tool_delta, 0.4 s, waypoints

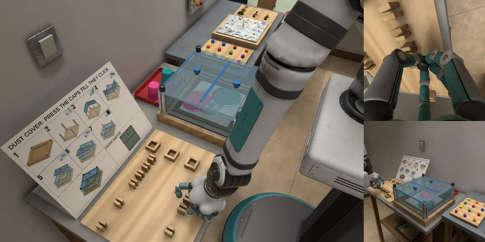R 44 727 339, -24 96 13, -20 8 -98, 19, tips 0 -17 146, 16 -5 147, 10 14 147, -10 15 148, -54 -18 146. Base. Camera 777, 0 73 68, 100 0 0

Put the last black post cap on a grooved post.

R493479472500500502498t500500501i498500500m500500500r501498499l508503500 B500500500
